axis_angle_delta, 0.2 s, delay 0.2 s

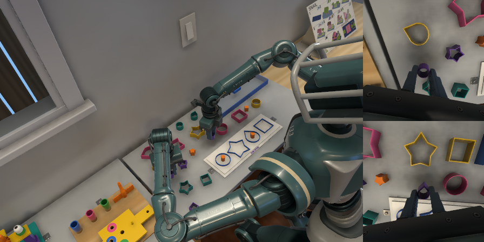R 438 98 52, 0 0 -100, 31 -95 0, 26. L 415 348 52, 0 0 -100, -39 -92 1, 26. Base. Camera -140 649 963, 57 -40 -71, -66 -75 -10

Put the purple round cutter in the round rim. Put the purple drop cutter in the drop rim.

right position: -4.5 -5.3 2.8; rotation: -0.36 0.92 0.16 0.1; gripper: 2.2
left position: -2.6 -6.6 2.8; rotation: 0.55 0.74 -0.39 0.1; gripper: 2.2
base: 0.0 0.0 0.0
